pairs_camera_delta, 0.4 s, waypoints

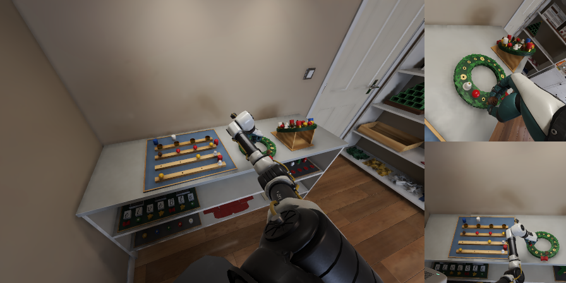R 230 10 854, -2 79 62, 83 -33 45, 17, tips 15 29 124, 24 61 126, 6 61 125, -10 43 56, -22 42 51. Base. Camera 1473, 2 -78 -63

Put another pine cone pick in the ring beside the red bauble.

position x=+22 y=+22 z=+30 rotation rx=+0.4 ry=+1.9 rz=+0.9 grip=-15 thumb thumb_x=+1 thumb_y=+16 thumb_z=-4 index index_x=-2 index_y=-8 index_z=-3 middle middle_x=+0 middle_y=-8 middle_z=-3 ring ring_x=+0 ring_y=+0 ring_z=+0 little little_x=+1 little_y=+0 little_z=+0 | base forward=+0 left=+0 turn_left=+0.0
